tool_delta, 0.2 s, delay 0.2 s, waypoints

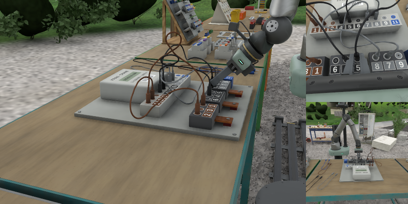R 188 286 943, -66 71 25, 36 1 93, 12. Base. Camera 1170, 0 35 94, 100 1 0

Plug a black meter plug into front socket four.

R493500507499500499488 B500501500
